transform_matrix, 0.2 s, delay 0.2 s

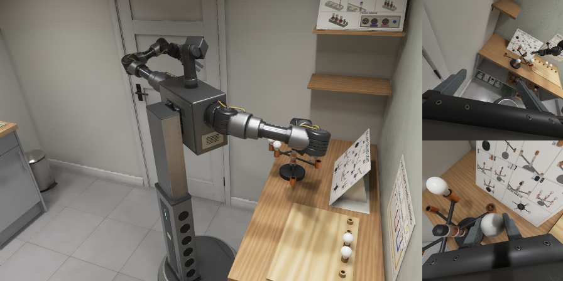R 551 -337 221, 67 -3 -75, -4 -100 0, 43. L 389 509 519, 59 -59 -56, -64 -76 13, 110. Base. Camera -640 -1332 1186, 44 75 -50, 85 -53 -5
right matrix: 0.745 -0.043 0.665 0.551 -0.034 -0.999 -0.027 -0.337 0.666 -0.003 -0.746 0.221; gripper: 0.043
left matrix: 0.499 -0.638 0.586 0.389 -0.278 -0.759 -0.589 0.509 0.821 0.132 -0.556 0.519; gripper: 0.110
base: 0.000 0.000 0.000

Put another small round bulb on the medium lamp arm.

right matrix: 0.746 -0.032 0.665 0.562 -0.027 -0.999 -0.017 -0.333 0.665 -0.006 -0.746 0.212; gripper: 0.037
left matrix: 0.499 -0.639 0.586 0.389 -0.278 -0.758 -0.590 0.508 0.821 0.131 -0.556 0.519
